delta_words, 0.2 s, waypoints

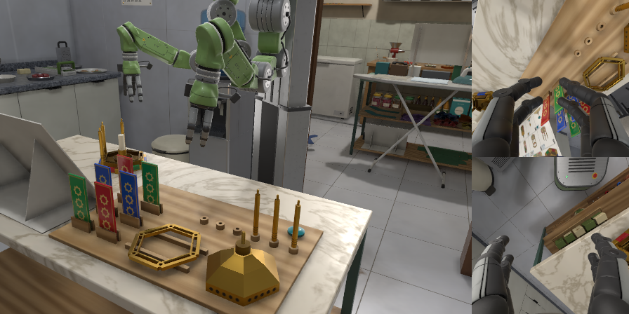R -431 314 1535, 0 100 0, 43 0 -90, 126, tips 18 -74 147, 18 74 147, -18 74 147, -18 -74 147. L -94 287 893, -18 98 -1, 9 1 -100, 26, tips 19 21 146, 18 -21 147, -18 -20 146, -18 20 146. Base. Camera 1315, 1 35 94, 100 -3 0

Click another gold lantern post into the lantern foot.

R tipaway 0 L right 38 down 2 near 44 cw 1t500500500i500500499m500500500r500501500 B500500500
